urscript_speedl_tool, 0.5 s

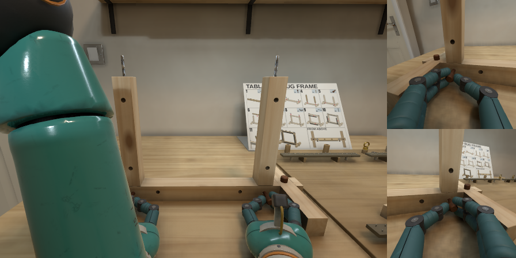R 160 246 309, 30 10 95, 95 -12 -28, 6, tips 0 -12 145, 12 10 147, -12 11 147. L -133 245 303, -33 10 94, 94 11 32, 5, tips 0 12 145, 12 -10 147, -12 -11 147. Base. Head 0 15. Camera 269, 0 27 96, 100 0 0

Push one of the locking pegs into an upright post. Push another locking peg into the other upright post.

speedl(in_tool([0.003, -0.005, 0.019, -0.01, 0.00, 0.00]), a=5) # right
rq_move(255) # right
set_thumb([0.000, -0.003, 0.000]) # right
set_index([0.000, 0.000, 0.000]) # right
set_middle([0.000, 0.000, 0.000]) # right
speedl(in_tool([0.002, 0.006, 0.020, 0.00, 0.00, 0.00]), a=5) # left
rq_move(255) # left
set_thumb([0.000, 0.002, 0.002]) # left
set_index([0.000, 0.000, 0.000]) # left
set_middle([0.000, 0.000, 0.000]) # left
set_base([0.000, 0.000, 0.000])
set_head([0.00, 0.00])
